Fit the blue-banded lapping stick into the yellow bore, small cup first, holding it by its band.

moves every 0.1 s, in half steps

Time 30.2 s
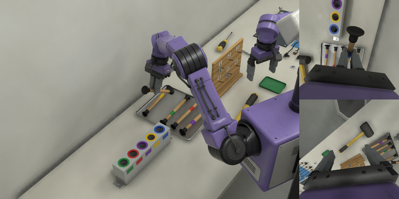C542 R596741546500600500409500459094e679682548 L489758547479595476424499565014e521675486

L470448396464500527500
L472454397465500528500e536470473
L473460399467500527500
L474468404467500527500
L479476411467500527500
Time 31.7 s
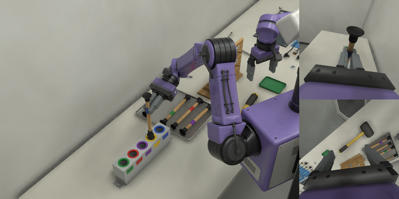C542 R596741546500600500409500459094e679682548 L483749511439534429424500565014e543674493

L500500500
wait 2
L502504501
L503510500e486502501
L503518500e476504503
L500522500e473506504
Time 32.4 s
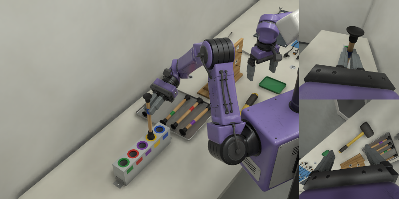C542 R596741546500600500409500459094e679682548 L484751511439534429424500565014e541675493

L498524499e482510509
L500520500
L501512498
hold
hold
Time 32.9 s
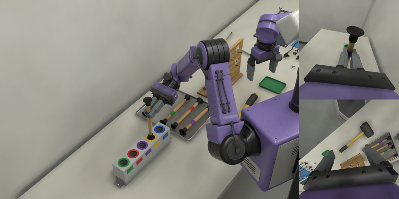C542 R596741546500600500409500459094e679682548 L483754511439534429424500565014e539676495

L500500500
hold
L500502500
L500514500
L500528500
L500542500
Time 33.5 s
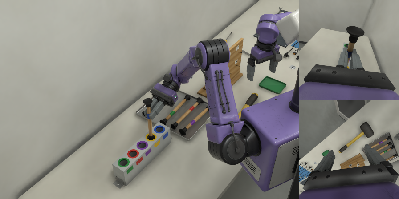C542 R596741546500600500409500459094e679682548 L484756511439534429424500565014e539678496

L500550500
L500554500
L500554500
L500550500e482528521
L500544500
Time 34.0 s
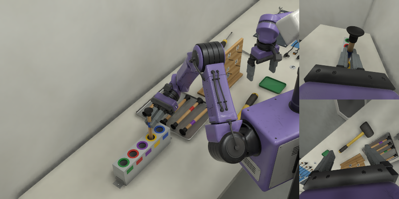C542 R596741546500600500409500459094e679682548 L483769511439534429424500565014e536684502

L500534500
L500522500
hold
hold
hold
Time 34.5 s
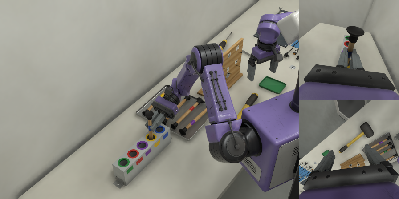C542 R596741545500600500409500459094e679682548 L484773511438533429424500565014e535687504

hold
L500508500501500498526
hold
hold
hold
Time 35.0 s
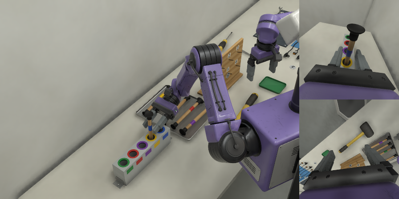C542 R596741546500600500409500459094e679682548 L484774511438534429424500565040e535687504

L509496508500500500540
L523492525500500500540e507502504
L541476545500500500524e506500502
L550454561e515492497
L547440559e512488492
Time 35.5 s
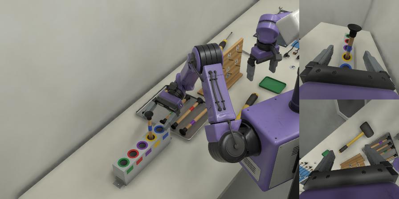C542 R596741546500600500409500459094e679682548 L490770518439534429424500565094e537687504

L536442544e511486491
L522458524
L509478511
hold
hold
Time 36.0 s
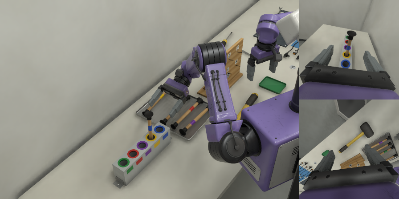C542 R596741546500600500409500459094e679682548 L495761524439534429424500565094e539685503

hold
hold
hold
hold
hold
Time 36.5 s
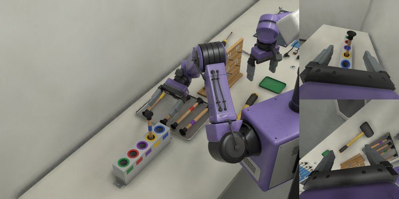C542 R596741546500600500409500459094e679682548 L495761524439534429424500565094e539685503

hold
hold
hold
hold
hold
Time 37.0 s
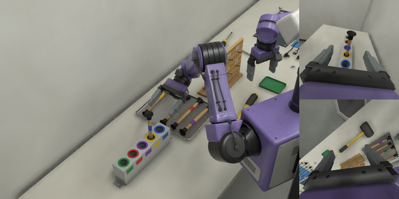C542 R596741546500600500409500459094e679682548 L495761524439534429424500565094e539685503

done
